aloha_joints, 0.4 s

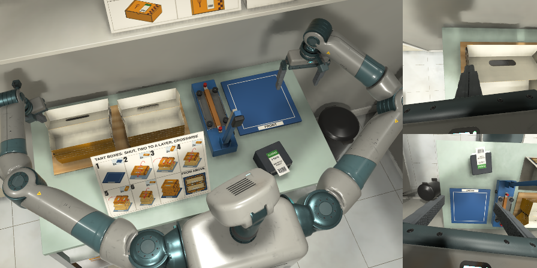R joints 102 60 -79 104 -79 109 -127, 554 -386 410, 0 0 -100, 11 99 0, 128. L joints 81 51 -83 52 92 -71 7, 772 557 183, 27 -12 -95, 13 -98 15, 0. Torso joints 849. Base. Camera -165 203 1578, 45 -15 -88, -26 -97 3
[1.417, 0.898, -1.443, 0.903, 1.613, -1.237, 0.124, 0.00, 1.784, 1.043, -1.375, 1.810, -1.373, 1.907, -2.225, 1.00, 0.849, 0.000, 0.000, 0.000]

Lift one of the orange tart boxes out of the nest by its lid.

[1.447, 0.899, -1.428, 0.906, 1.623, -1.281, 0.132, 0.00, 1.783, 1.043, -1.375, 1.810, -1.374, 1.906, -2.225, 1.00, 0.850, 0.000, 0.000, 0.000]
